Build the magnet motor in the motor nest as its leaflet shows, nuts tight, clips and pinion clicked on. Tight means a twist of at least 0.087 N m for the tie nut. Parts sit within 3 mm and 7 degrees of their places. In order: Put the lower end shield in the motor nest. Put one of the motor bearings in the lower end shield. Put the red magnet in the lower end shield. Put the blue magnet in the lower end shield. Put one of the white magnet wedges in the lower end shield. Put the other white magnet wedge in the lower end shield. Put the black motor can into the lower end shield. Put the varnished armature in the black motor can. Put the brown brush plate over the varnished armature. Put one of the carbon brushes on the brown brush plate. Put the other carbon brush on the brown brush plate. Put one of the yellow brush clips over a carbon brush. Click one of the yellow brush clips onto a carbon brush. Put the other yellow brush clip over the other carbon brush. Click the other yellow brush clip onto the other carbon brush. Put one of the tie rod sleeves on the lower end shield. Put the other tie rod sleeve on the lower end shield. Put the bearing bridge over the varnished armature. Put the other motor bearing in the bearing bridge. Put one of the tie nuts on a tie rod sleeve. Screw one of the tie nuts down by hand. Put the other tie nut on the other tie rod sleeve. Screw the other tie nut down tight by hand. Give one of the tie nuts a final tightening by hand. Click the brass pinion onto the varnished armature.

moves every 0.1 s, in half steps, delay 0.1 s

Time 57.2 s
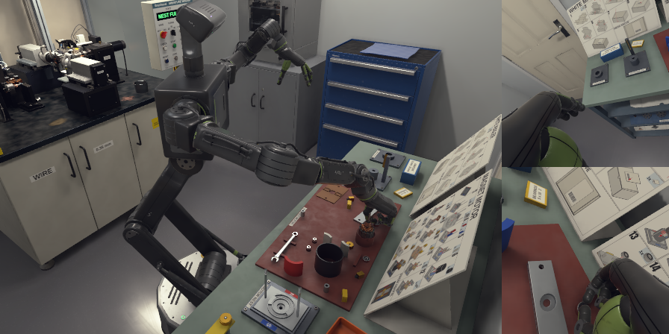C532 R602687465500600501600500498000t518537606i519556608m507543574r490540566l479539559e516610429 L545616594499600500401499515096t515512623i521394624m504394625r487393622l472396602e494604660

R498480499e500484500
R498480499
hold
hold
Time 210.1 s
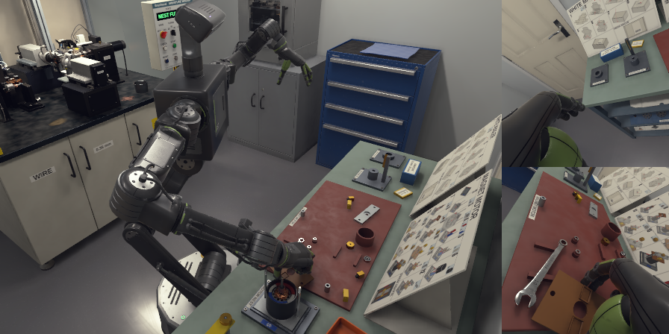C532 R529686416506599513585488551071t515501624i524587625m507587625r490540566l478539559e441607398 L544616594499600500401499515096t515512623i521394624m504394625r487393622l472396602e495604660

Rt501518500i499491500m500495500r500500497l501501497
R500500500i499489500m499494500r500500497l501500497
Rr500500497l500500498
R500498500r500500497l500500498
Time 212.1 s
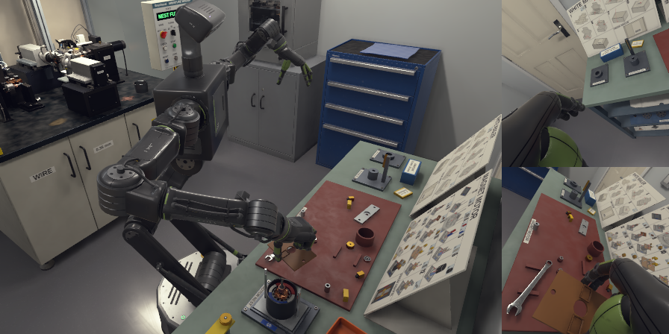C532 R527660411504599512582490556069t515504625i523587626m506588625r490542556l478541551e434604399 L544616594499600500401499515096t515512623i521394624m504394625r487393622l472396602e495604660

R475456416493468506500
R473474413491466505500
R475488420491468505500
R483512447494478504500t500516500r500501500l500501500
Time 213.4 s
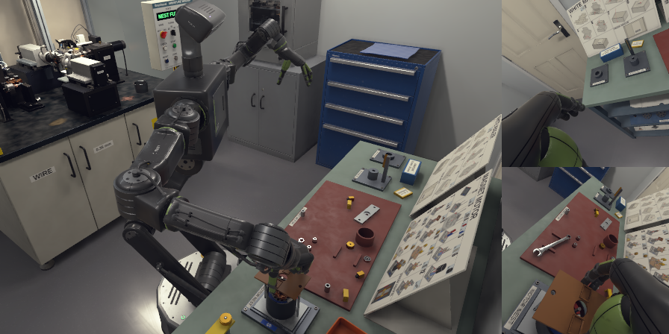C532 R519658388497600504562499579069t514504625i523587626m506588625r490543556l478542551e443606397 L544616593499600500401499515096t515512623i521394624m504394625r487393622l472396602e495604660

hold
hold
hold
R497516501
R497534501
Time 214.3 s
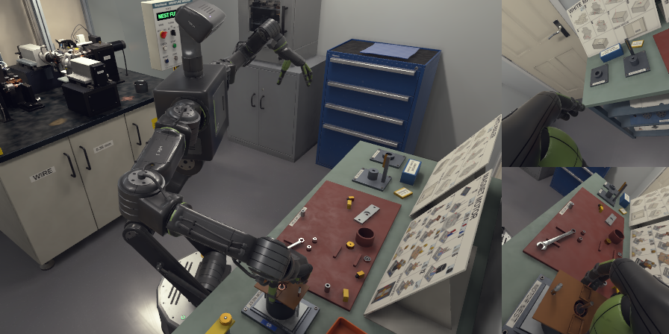C532 R519666388496600504562499579069t514504625i523587626m506588625r490543556l478542551e445607397 L544616593499600500401499515096t515512623i521394624m504394625r487393622l472396602e495604660

R499498502498500499500
hold
hold
R499498502497500497500
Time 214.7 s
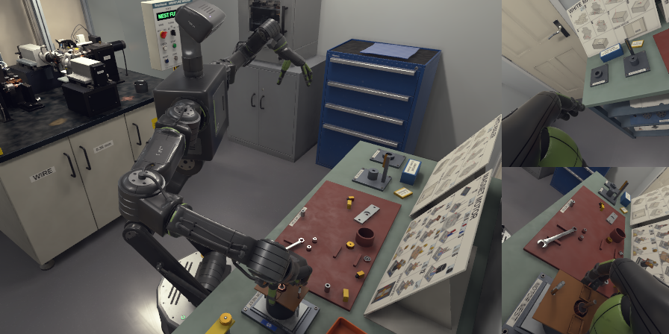C532 R520667388497600504562499579069t514504625i523587626m506588625r490543556l478542551e445607397 L544616593499600500401499515096t515512623i521394624m504394625r487393622l472396602e495604660

R498502504495500491500
R497504503493500491500
R497502503494500493500
R497500501496500494500
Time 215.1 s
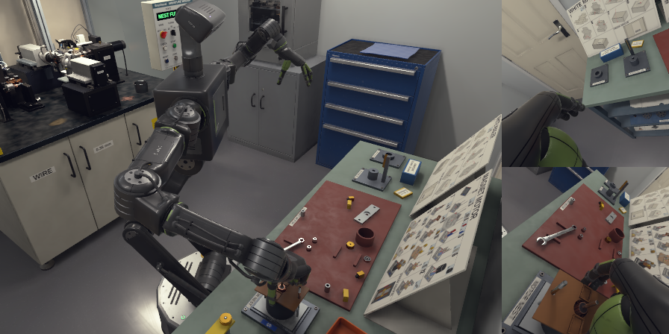C532 R520668388501600500562499579069t514504625i523587626m506588625r490543556l478542551e442606398 L544616593499600500401499515096t515512623i521394624m504394625r487393622l472396602e495604660

R499502502t501513500i500492500m500496500
Rt500504500i500497500m500498500
Rt500499500i500501500m500501500
Rt500497500i500503500m500503500
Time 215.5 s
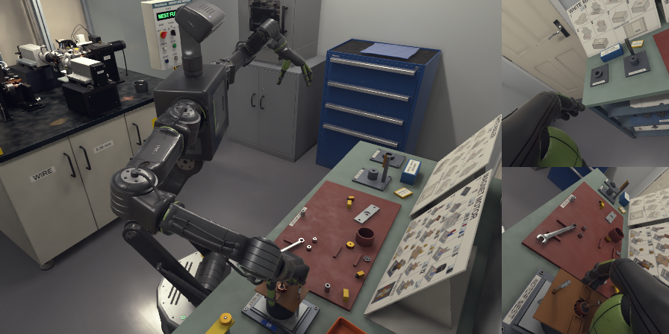C532 R520668388504600499562499579070t514503624i524587626m506589625r490543556l478542551e441606398 L544616594499600500401499515096t515512623i521394624m504394625r487393622l472396602e495604660

Rt500496500i500505500m500505500
hold
Rt500499500i500504500m500504500r500498502l500499501
Rr500499504l501498505
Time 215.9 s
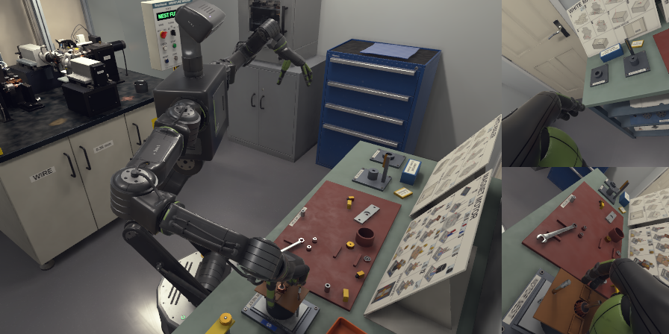C532 R520669388504600499562499579079t514499624i524592626m506593625r490543556l478542551e441606398 L544616593499600500401499515096t515512623i521394624m504394625r487393622l472396602e495604660

R499494502t501500500i500502500r500499503l500498503
R499482502r500499506l501498505
R497468501r500499505l500500503
R497458501l500500503
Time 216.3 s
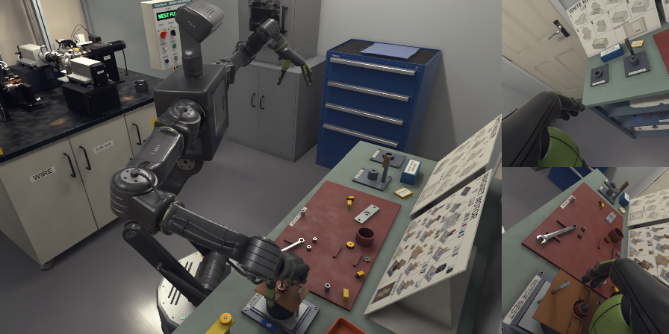C532 R520667388504600499562499579081t515499624i524595626m506595625r490541561l478540555e440605398 L544616593499600500401499515096t515512623i521394624m504394625r487393622l472396602e495604660

R499456502r500500502l500500502
R499470502r500500502
R499488502
Rl501500501
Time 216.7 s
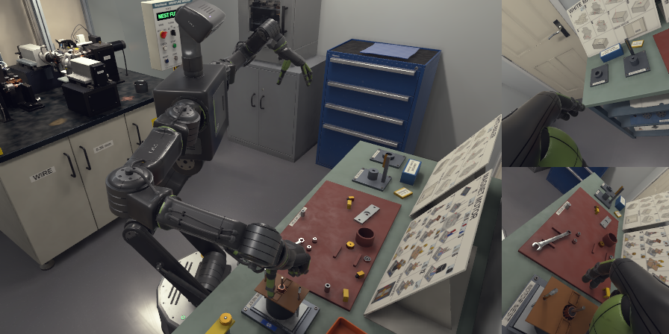C532 R519660388504600499562499579081t515499624i524595626m506595625r490540565l478539558e439605398 L544616594499600500401499515096t515512623i521394624m504394625r487393622l472396602e495604660

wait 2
Rt500498500i499502500m500494499
Rt500495500i496506500m499473492
Rt500492499i493508499m499454470
Rt500492499i493508498m500458455
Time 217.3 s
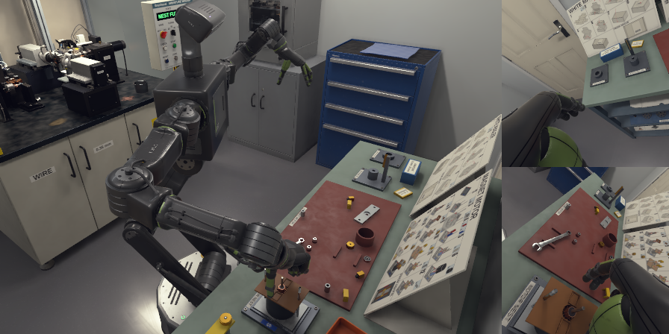C532 R519659388504600499562499579080t515496624i522598626m506585623r490540566l479539559e439605398 L544616593499600500401499515096t515512623i521394624m504394625r487393622l472396602e495604660

Rt500494499m501478460
hold
hold
hold
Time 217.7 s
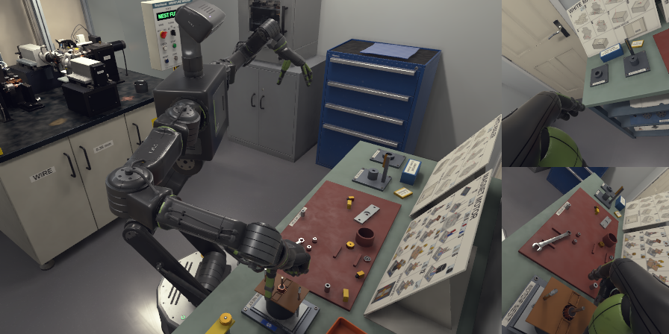C532 R519659388504600499562499579072t515488623i516606624m506544576r490540566l479539559e439605398 L544616593499600500401499515096t515512623i521394624m504394625r487393622l472396602e495604660

R508474506498510499500t500505501i499495501
R518452510498520499500t500511502i499489502
R531456515499534497500t500515501i500487501
R540474519497544497500t500513500i500487500
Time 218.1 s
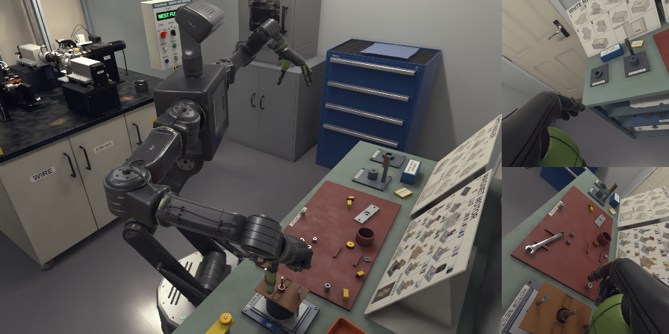C532 R521655389504600498567499574064t515493624i515600625m506544575r490540566l479539559e438604398 L544616593499600500401499515096t515512623i521394624m504394625r487393622l472396602e495604660

R545490523495548496500t500510500i500489500
R545498523494548498500t500511500i500488500
R545504521496548498500t500513500i500488500
R545506521496550498500t500511500i500488500
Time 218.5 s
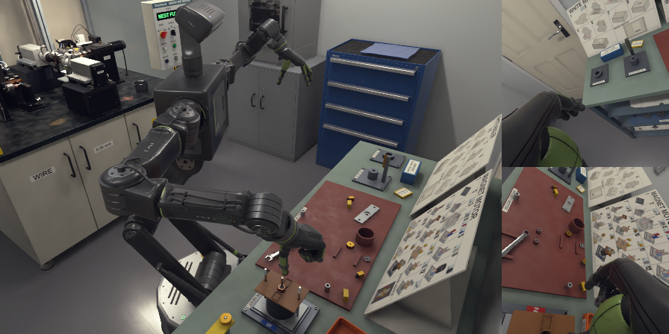C532 R530652393504600494588499548040t515508625i515584625m506544575r490540566l479539559e437604398 L544616594499600500401499515096t515512623i521394624m504394625r487393622l472396602e495604660

R545508523496550498500t500509500i500488500
R545508523494548498500t500508500i500489500
R545508523494548498500t500509500i500494500
R545506523496550498500t500502499i500496499
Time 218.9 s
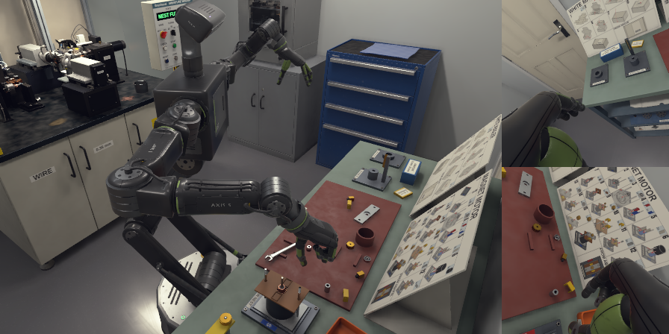C532 R540654397502600491599500514020t515521625i515569626m506544575r490540566l479539559e441605398 L544616594499600500401499515096t515512623i521394624m504394625r487393622l472396602e495604660

R545508521496550498500t501511497i502487497m500500498r500500498l500500499
R545508521496550500500t500503499i500496499m500500499r499500500l500499500
R545506521494550500500t501511498i501491498m500500498r500500498l500500499
R545506521494550500500t500498502i499507502m500500501r500500501l500500501e580516505
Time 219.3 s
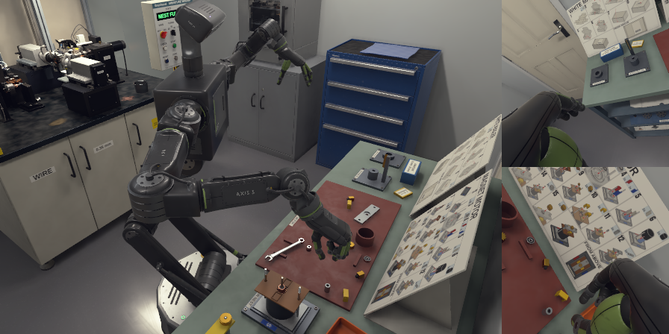C532 R549656402498599489597500478006t516531623i516559624m506544573r490540565l479539559e452608397 L544616594499600500401499515096t515512623i521394624m504394625r487393622l472396602e495604660

R545508521496550500500t500502500i500499500m500499500r500500499l500501500e589512511
R545506521495550502500t499495501i499507501m500500501r500500501l500500501e594514518
R544508520497550503500e596518525
R544510520497548503500i499505501
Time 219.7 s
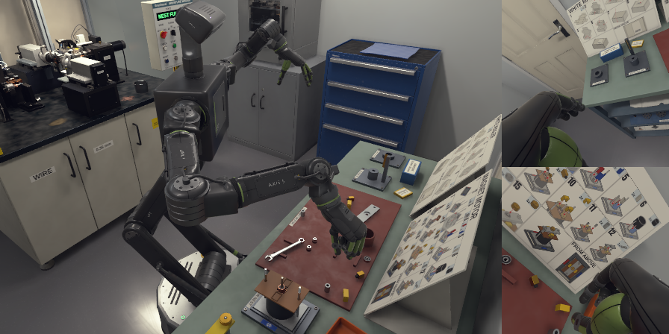C532 R559659406492599488583500444005t516532624i516560624m506543574r490540565l479540559e471612399 L544616594499600500401499515096t515512623i521394624m504394625r487393622l472396602e495604660

R544518520497548503500
R544528520497548503500
R540546519497546503500
R534562516497540503500
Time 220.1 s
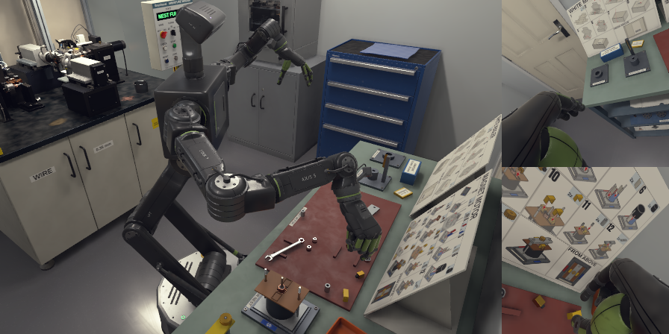C532 R569663410486599491557501418011t515529624i515565625m506544574r490540566l479539560e490616407 L545616594499600500401499515096t515512623i521394624m504394625r487393622l472396602e495604660

R521566511497524503500
R509556504497510501500
R500534500500504500500
hold
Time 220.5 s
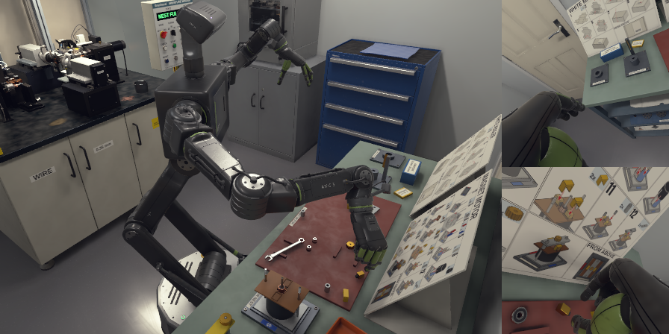C532 R575676413481598493539501408011t515529624i515565625m506544574r490540566l479539560e500622415 L545616594499600500401499515096t515512623i521394624m504394625r487393622l472396602e495604660

hold
hold
R500498500
hold
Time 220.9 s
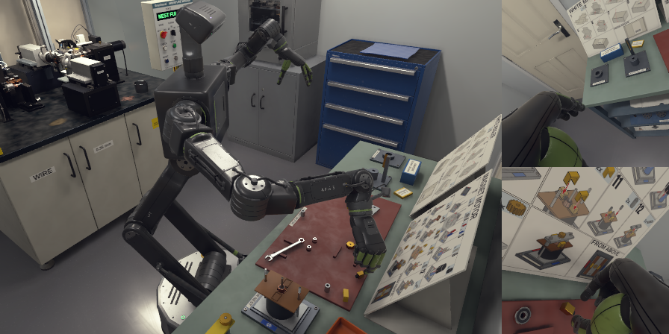C532 R574678413481598493539501408011t515529624i515565625m506544574r490540566l479539560e501623416 L544616594499600500401499515096t515512623i521394624m504394625r487393622l472396602e495604660

R498500499
R498516499501498498500
R496534498
R496534498501498498500
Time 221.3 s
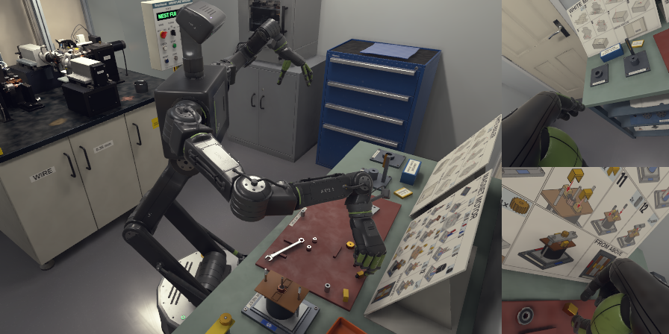C532 R575681413482598494540501408011t515529624i515565625m506544574r490540566l479539560e500624416 L545616594499600500401499515096t515512623i521394624m504394625r487393622l472396602e495604660

R497524501
R498510499
hold
hold
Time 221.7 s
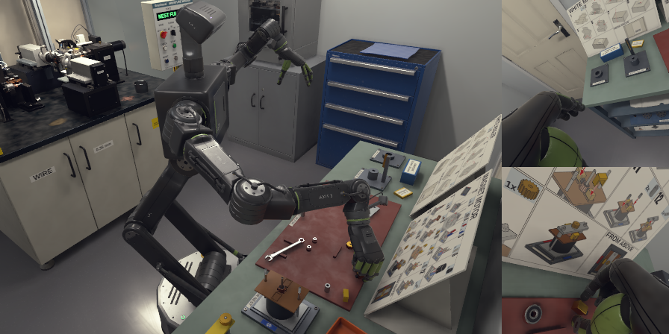C532 R575685412483598494540501408011t515529624i515565625m506544574r490540566l479539560e500626416 L545616594499600500401499515096t515512623i521394624m504394625r487393622l472396602e495604660

R497498501
hold
hold
hold
R496498498
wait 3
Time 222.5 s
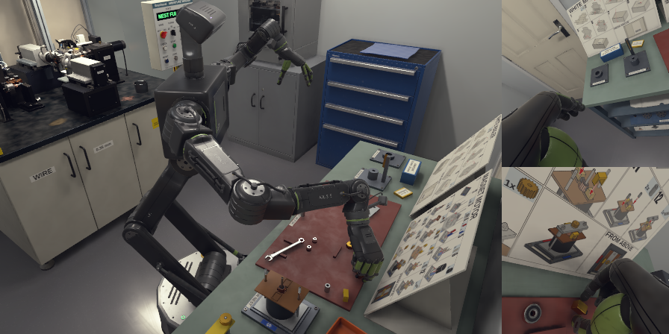C532 R574685412483598494540501408011t515529624i515565625m506544574r490540566l479539560e500626416 L545616594499600500401499515096t515512623i521394624m504394625r487393622l472396602e495604660

Rt500504500i500495500
hold
Rt500504500i500495500
Rt500503501i501493500
Rt500503501i501493500
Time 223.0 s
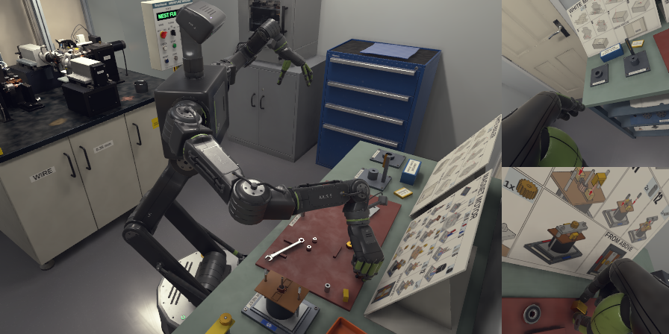C532 R574685412483598494540501408006t515533624i515562626m506544574r490540566l479539560e500626416 L545616594499600500401499515096t515512623i521394624m504394625r487393622l472396602e495604660

Rt500504500i501492499
Rt500506500i501490499
Rt500505498i501494498
Rt501509497i502491497m500500498r500500498l500500499
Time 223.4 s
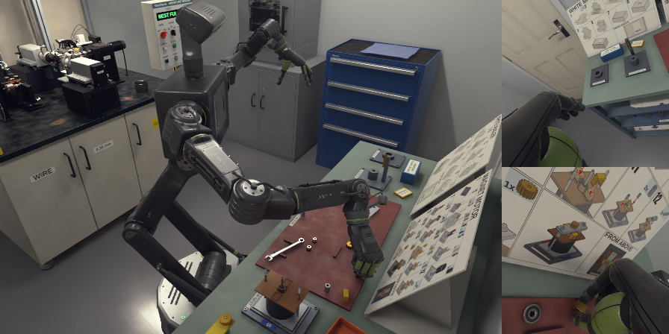C532 R574685412483598494540501408001t515534625i516558627m506544574r490540566l479539560e500626416 L544616594499600500401499515096t515512623i521394624m504394625r487393622l472396602e495604660

Rt501512495i502487495m500500497r500500497l501500497
R498498499t501512496i502488496m500500497
R498492499m500500497r500500497l501501497
R498484499t501511497m500500497r500500497
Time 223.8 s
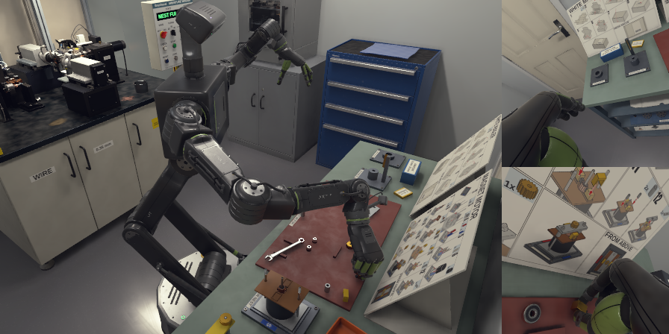C532 R574685412483598494540501408000t515535624i516557626m506544571r490540563l479539557e500626416 L545616594499600500401499515096t515512623i521394624m504394625r487393622l472396602e495604660

R498478499m500500497l500500498e501484498
R498480499m500500497r500500497l500500498
R498488499
Rm500500497r500501497l500501498
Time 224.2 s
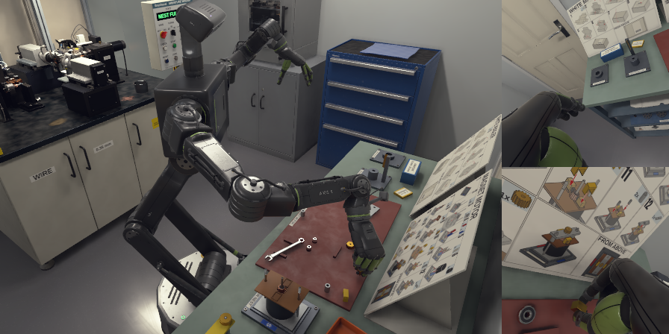C532 R574681412483598494540501408000t515535624i516557626m506544567r490540560l479540554e500624415 L545616594499600500401499515096t515512623i521394624m504394625r487393622l472396602e494603660

hold
Rm500500497l500501498
R494484498t502511497m500501498r500501499
R488458497500498500500
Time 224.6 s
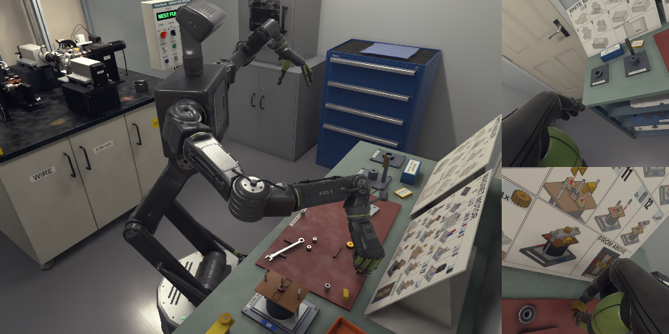C532 R574681412483598494540501408000t515535624i516557626m506544564r490541557l478541552e500624415 L545616594499600500401499515096t515512623i521394624m504394625r487393622l472396602e494604660

R470438490500492500500
R441432480500484500500m500500499r499501499l500501499
R419438471500478500500
R406450465500474500500
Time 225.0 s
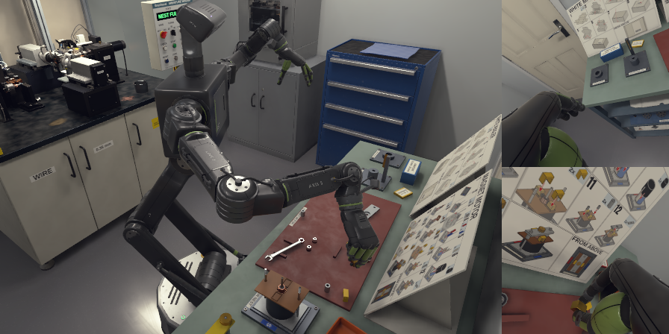C532 R566669409484598492548500412001t515535625i516557626m506545563r490542556l478542551e492619409 L545616594499600500401499515096t515512623i521394624m504394625r487393622l472396602e494603660

R402458464499474502500
R402462465499474502500
R402464465500472500500
R402464465500472500500
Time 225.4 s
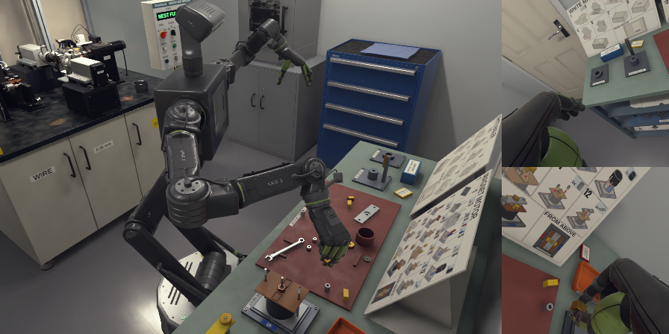C532 R545660402486598487564499423001t515535625i516557626m506545563r490542556l478542551e468613399 L544616594499600500401499515096t515512623i521394624m504394625r487393622l472396602e494604660

R404474466500474500500
R407494468502476501500
R426516474502480501500
R460534486e451490508
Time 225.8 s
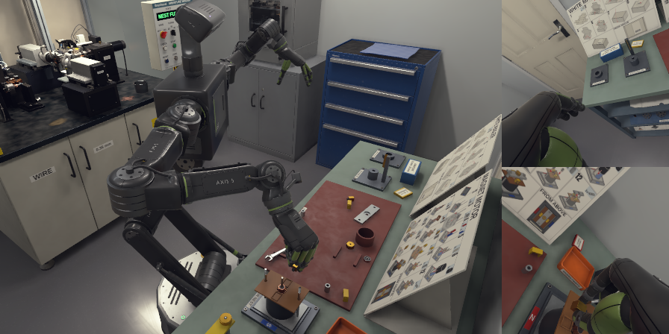C532 R525657394489598484578498437001t515535625i516557626m506545563r490542556l478542551e440604398 L544616594499600500401499515096t515512623i521394624m504394625r487393622l472396602e494604660

R486536496500496500500
R498518499
R500504500
hold
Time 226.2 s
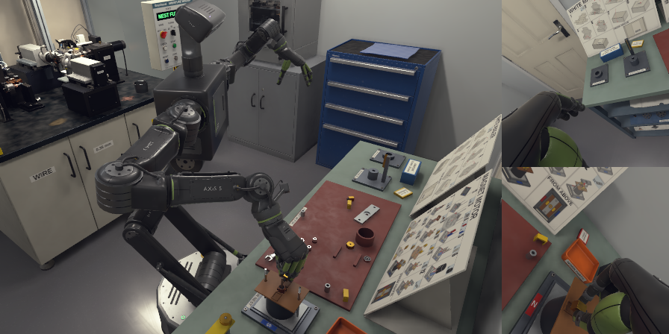C532 R522663393490598484580498440001t515535625i516557626m506545563r490542556l478542551e433603399 L544616594499600500401499515096t515512623i521394624m504394625r487393622l472396602e495604660

hold
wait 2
R502498501
hold
hold
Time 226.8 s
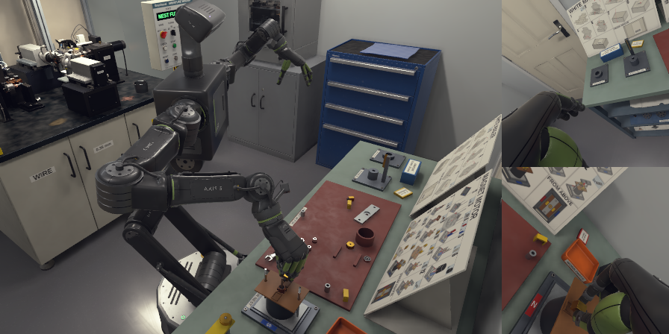C532 R522662393490598484580498439001t515535625i516557626m506545563r490542556l478542551e434603399 L544616594499600500401499515096t515512623i521394624m504394625r487393622l472396602e495604660

hold
R499506502501502498500
R497512501503502497500
R498510499
R497504497
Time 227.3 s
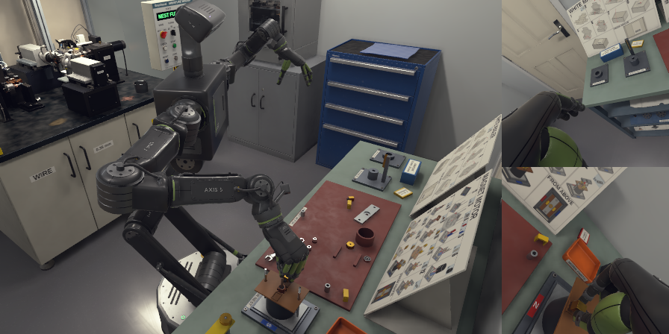C532 R522664393491598485579498439001t515535625i516557626m506545563r490542556l478542551e434603399 L544616594499600500401499515096t515512623i521394624m504394625r487393622l472396602e495604660

R498506499
R498508499
hold
R499502502
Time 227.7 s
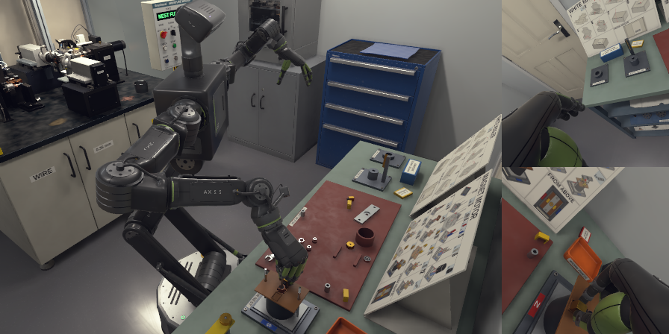C532 R522666393491599485579498439001t515535625i516557626m506545563r490542556l478542551e433603399 L544616594499600500401499515096t515512623i521394624m504394625r487393622l472396602e495604660

hold
hold
Rt501508498i501491497r500501500
Rt500503499i500497499r500501500
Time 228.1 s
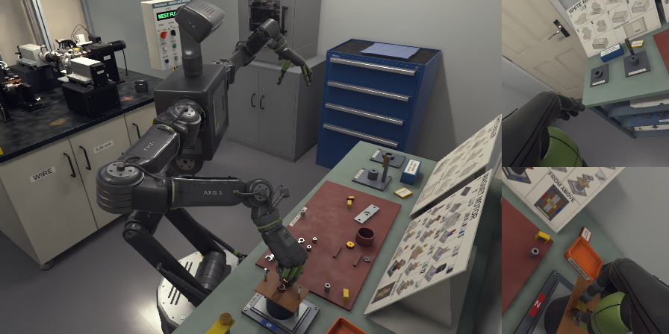C532 R522666393491599485579498439001t515535625i516557626m506545563r490542556l478542551e434603399 L544616594499600500401499515096t515512623i521394624m504394625r487393622l472396602e495604660

Rt500499500i500501500r500499500
Rt500497500i500503500r500499500
Rt500495500i500505500
Rt500493499i499508499m500499505r500499504l500498503
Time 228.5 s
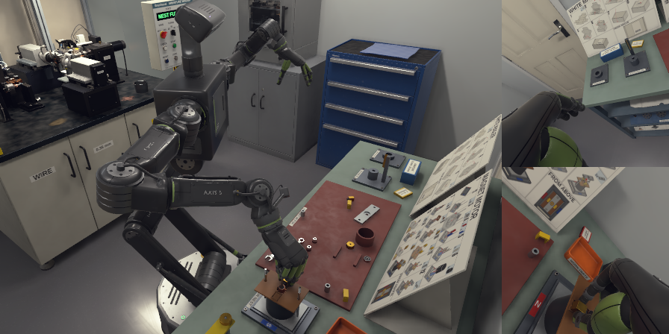C532 R522666393491599486579498439004t515533625i516559626m506545563r490542556l478542551e434603399 L544616594499600500401499515096t515512623i521394624m504394625r487393622l472396602e495604660

Rt500497500i499506499m500499504l500499504
Ri499503500m500499508r500499507l501498505
R500496500t500501500i500499500m500500504l501499502
R500486500m500501504r500500504l501498503
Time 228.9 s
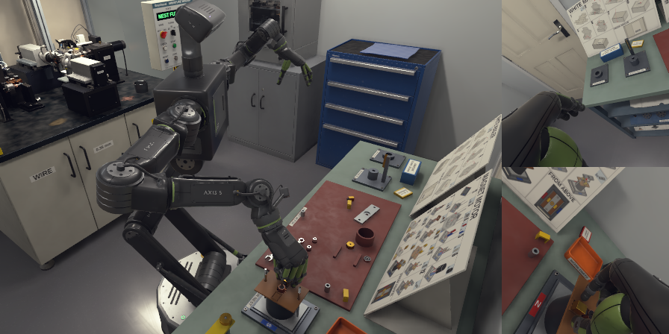C532 R522666393491599486579498439011t515528625i515566625m506544568r490541561l478541555e434603399 L544616594499600500401499515096t515512623i521394624m504394625r487393622l472396602e495604660

R500474500m500500502r500500502l501499503
R499464502m500500502r500500502
R499462502m500500502
R499474502m500500502l500500501
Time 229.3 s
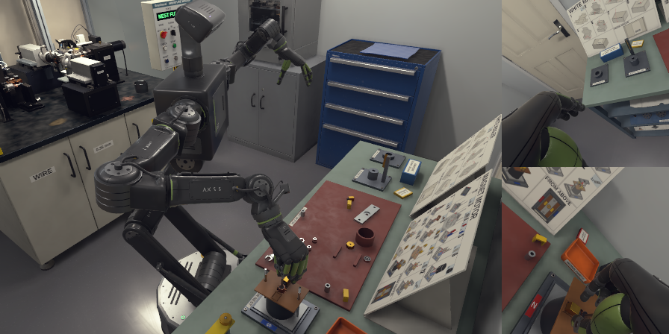C532 R522662393491599486579498439010t515529624i515564626m507544572r490540565l479539558e433602399 L544616594499600500401499515096t515512623i521394624m504394625r487393622l472396602e495604660

hold
hold
hold
R505474509500494500500t500499500i500501500
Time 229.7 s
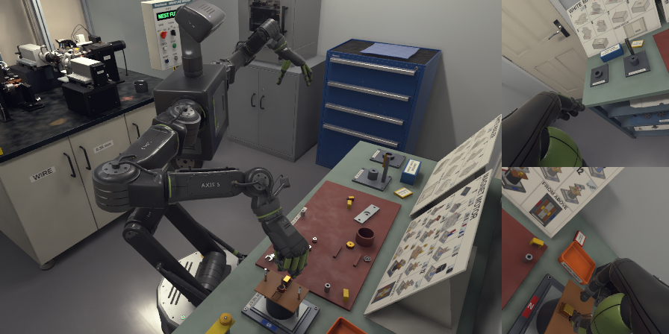C532 R522659393491599486579498439010t515529624i515564626m507543574r490540566l479539559e432602399 L544616594499600500401499515096t515512623i521394624m504394625r487393622l472396602e495604660

R514452523500484500500
R529456549500470500500
R541476569500458500500
R547496578500452500500
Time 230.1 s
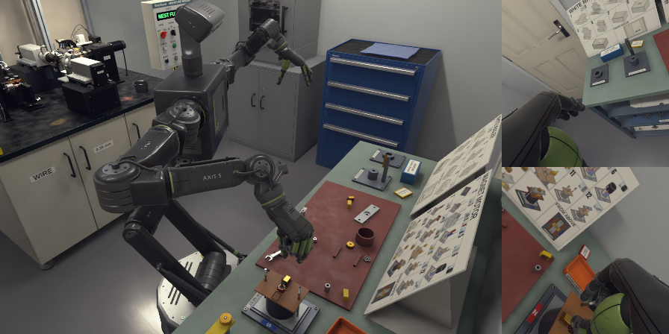C532 R526651400493598484588498452011t515528624i515565626m507544574r490540566l479539559e434602399 L544616594499600500401499515096t515512623i521394624m504394625r487393622l472396602e495604660

R550508577500450500500
R550512577500450500500
R548512576500450500500
R547514578500450500500
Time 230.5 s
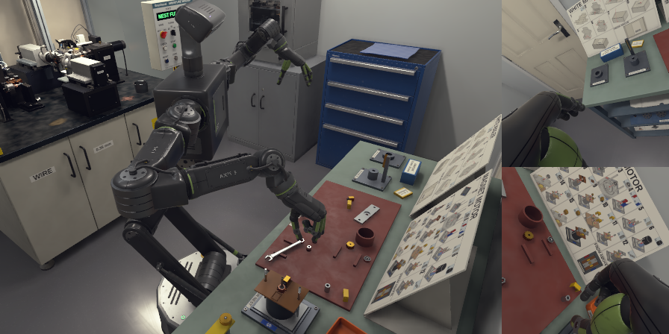C532 R537653416499598482599498488011t515528624i515565626m507544574r490540566l479539559e442605397 L544616594499600500401499515096t515512623i521394624m504394625r487393622l472396602e495604660

R547514578500450500500
R547512578500450500500
R548512576500452500500
R548512576500452500500e569516507
